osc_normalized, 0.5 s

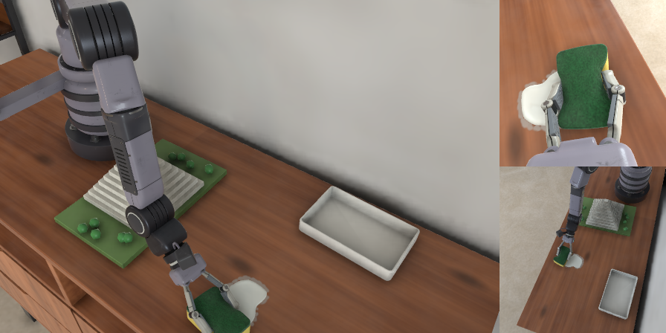R 542 -235 865, 76 -10 -64, -12 -99 1, 49. Camera 803 -513 1530, -43 61 -67, 81 59 1

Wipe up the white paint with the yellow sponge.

[0.012, 0.130, 0.002, 0.004, 0.007, 0.057, -0.02]
